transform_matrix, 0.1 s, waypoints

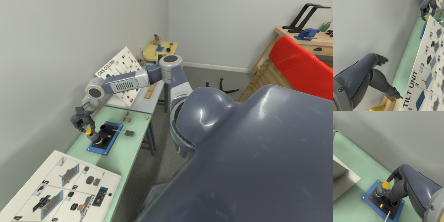R 537 -89 156, -15 21 -97, 82 58 0, 12, tips 15 27 124, 15 65 125, 7 45 63, -10 42 56, -22 42 51. L 387 345 325, 0 0 -100, -94 35 0, 96, tips 15 12 123, 21 -106 124, 4 -106 125, -13 -107 122, -28 -104 102. Base. Head -57 50. Camera 74 -64 628, 34 -54 -77, -84 -54 0
right matrix: -0.556 0.817 -0.150 0.537 0.789 0.576 0.212 -0.089 0.260 -0.001 -0.966 0.156; gripper: 0.012; thumb: 0.015 0.027 0.124; index: 0.015 0.065 0.125; middle: 0.007 0.045 0.063; ring: -0.010 0.042 0.056; little: -0.022 0.042 0.051
left matrix: -0.346 -0.938 0.000 0.387 -0.938 0.346 0.001 0.345 -0.001 0.000 -1.000 0.325; gripper: 0.096; thumb: 0.015 0.012 0.123; index: 0.021 -0.106 0.124; middle: 0.004 -0.106 0.125; ring: -0.013 -0.107 0.122; little: -0.028 -0.104 0.102
base: 0.000 0.000 0.000
head: -1.003 0.876

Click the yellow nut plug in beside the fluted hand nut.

right matrix: -0.553 0.817 -0.160 0.537 0.786 0.576 0.225 -0.089 0.277 -0.001 -0.961 0.146; gripper: 0.000; thumb: 0.016 0.040 0.121; index: 0.017 0.053 0.122; middle: 0.007 0.044 0.063; ring: -0.010 0.041 0.057; little: -0.021 0.041 0.052
left matrix: -0.346 -0.938 0.002 0.387 -0.938 0.346 0.003 0.346 -0.004 -0.001 -1.000 0.324
head: -0.988 0.874
